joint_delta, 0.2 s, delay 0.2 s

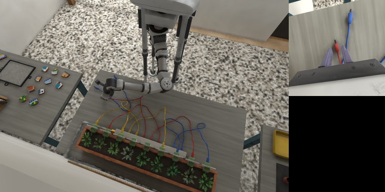R joints -30 72 72 103 98 88 18, 728 -248 32, 4 -42 -91, -100 -7 -1, 29. Torso joints 596. Base. Camera 1179 252 1169, -42 -18 -89, -33 94 -3

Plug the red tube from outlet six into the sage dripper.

R502488516496516485505500
